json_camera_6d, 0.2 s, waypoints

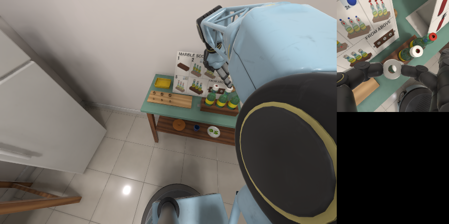R 276 -219 628, 46 32 83, 58 60 -55, 28, tips 0 -28 157, 30 102 174, 0 23 159, -30 99 175. Base. Head 83 55. Camera 676, 0 -57 -82
{"arm": {"position": [0.276, -0.219, 0.628], "rotation": [0.676, -0.732, -0.091, 0.580, 0.604, -0.547], "gripper": 0.028, "thumb": [0.000, -0.028, 0.157], "index": [0.030, 0.102, 0.174], "middle": [0.000, 0.023, 0.159], "ring": [-0.030, 0.099, 0.175]}, "base": [0.000, 0.000, 0.000], "head": [1.455, 0.968]}

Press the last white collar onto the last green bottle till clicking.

{"arm": {"position": [0.356, -0.169, 0.617], "rotation": [0.688, -0.718, -0.104, 0.559, 0.615, -0.556], "gripper": 0.014, "thumb": [0.000, -0.010, 0.148], "index": [0.030, 0.108, 0.169], "middle": [0.000, -0.004, 0.145], "ring": [-0.030, 0.099, 0.175]}, "base": [0.000, 0.000, 0.000], "head": [1.452, 0.968]}
